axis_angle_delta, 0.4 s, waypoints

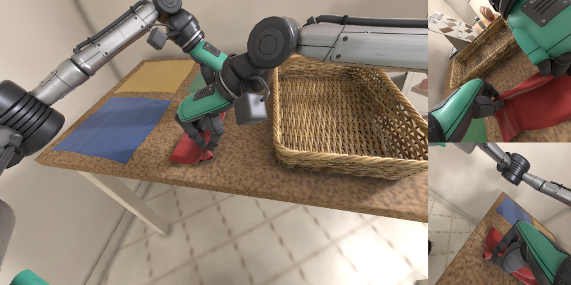R 442 179 835, -2 12 -99, -14 98 12, 0, tips 14 27 124, 19 39 121, 7 45 63, -10 43 56, -22 42 51. L 601 199 836, -1 12 -99, -15 98 12, 0, tips 16 -53 122, 15 -69 125, 6 -46 64, -10 -43 56, -22 -42 51. Base. Head 22 28. Camera 242 34 1097, 59 33 -73, 35 -93 -14

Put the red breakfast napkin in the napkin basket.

right position: 1.0 -2.3 11.5; rotation: -0.99 -0.10 -0.02 4.9; gripper: 0.0; thumb: 0.1 0.9 -0.2; index: 0.1 -0.3 -0.1; middle: 0.0 0.0 0.0; ring: 0.0 0.0 0.0; little: 0.0 0.0 0.0
left position: 0.9 -1.7 11.6; rotation: -1.00 -0.10 -0.01 4.5; thumb: 0.0 -0.5 -0.2; index: 0.1 0.7 -0.2; middle: 0.0 0.0 0.0; ring: 0.0 0.0 0.0; little: 0.1 0.1 0.1
base: 0.0 0.0 0.0
